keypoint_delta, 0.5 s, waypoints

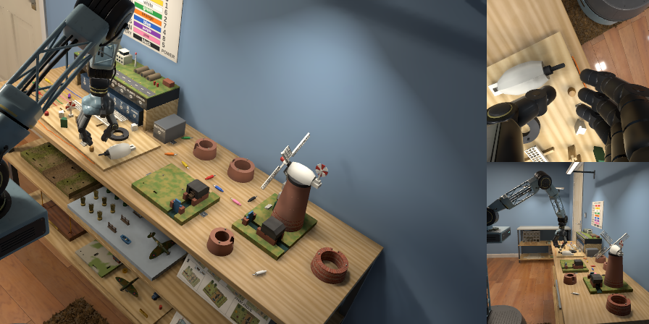R -381 1009 1417, -3 99 -12, -93 -7 -36, 32, tips 0 -30 175, 30 25 177, 0 25 178, -30 25 178. Base. Camera 1106, 11 58 80, 98 -18 0

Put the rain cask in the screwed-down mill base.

R481518503496501524486500525t500500501i500501500m500501500r500503501
